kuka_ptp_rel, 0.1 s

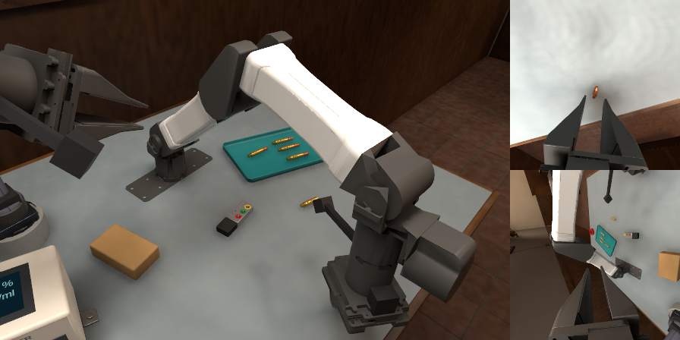R joints 52 -5 90 41 58 -117, 286 83 326, 0 87 -50, 11 -49 -86, 19. L joints 9 47 58 70 87 -32, 506 243 30, 8 -6 -100, 67 75 0, 30. Camera 584 -111 527, -46 64 -62, 79 62 5

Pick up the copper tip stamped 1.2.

R: GRIP(19.0)
L: PTP_REL {A1 0.00, A2 0.03, A3 0.14, A4 -0.19, A5 0.00, A6 0.00}
